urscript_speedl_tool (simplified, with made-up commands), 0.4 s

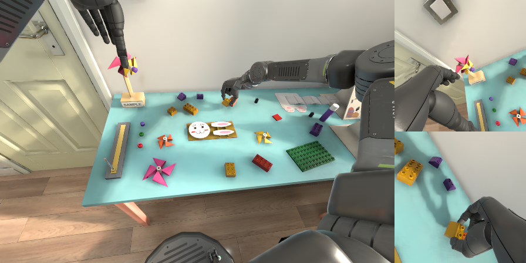R 170 489 578, 0 100 0, -62 0 79, 14, tips 15 27 124, 15 68 125, 6 44 69, -10 41 61, -21 40 55. L -164 180 374, 0 100 0, 38 0 -92, 96, tips 15 12 123, 21 -106 124, 4 -106 125, -13 -107 122, -28 -104 102. Base. Camera 1270, 4 78 62, 100 -6 0

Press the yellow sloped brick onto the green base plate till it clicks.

right: speedl(in_tool([-0.017, -0.218, -0.050, -0.01, -0.01, 0.19]), a=5)
right: rq_move(255)
right: set_thumb([0.000, 0.000, 0.000])
right: set_index([0.000, 0.000, 0.000])
right: set_middle([0.000, 0.000, -0.011])
right: set_ring([0.000, 0.002, -0.010])
right: set_little([-0.001, 0.003, -0.006])
left: speedl(in_tool([0.001, 0.002, -0.001, 0.00, 0.00, 0.00]), a=5)
left: rq_move(0)
left: set_thumb([0.000, 0.000, 0.000])
left: set_index([0.000, 0.000, 0.000])
left: set_middle([0.000, 0.000, 0.000])
left: set_ring([0.000, 0.000, 0.000])
left: set_little([0.000, 0.000, 0.000])
set_base([0.000, 0.000, 0.000])
